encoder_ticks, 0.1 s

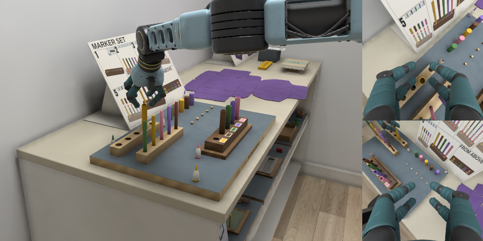R joints 53 70 -45 111 88 -71 80, 518 -253 248, 38 39 -84, 71 -71 0, 27, tips 19 -22 131, 19 22 131, -19 22 131, -19 -22 131. L joints 84 26 -98 63 -84 46 -101, 668 88 137, 38 -38 -84, -71 -71 0, 25, tips 19 21 131, 19 -21 131, -19 -21 131, -19 21 131. Torso joints 731. Base. Camera 151 905 456, 41 -84 -37, -89 -45 3
2657,2844,1533,3312,3048,1242,2960,27,19,-22,131,19,22,131,-19,22,131,-19,-22,131,3004,2342,932,2760,1092,2568,901,25,19,21,131,19,-21,131,-19,-21,131,-19,21,131,731,0,0,2048

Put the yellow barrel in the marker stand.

2657,2844,1533,3312,3047,1241,2960,27,19,-22,131,19,22,131,-19,22,131,-19,-22,131,2996,2340,930,2757,1089,2559,901,25,19,21,131,19,-21,131,-19,-22,131,-19,21,131,731,0,0,2048
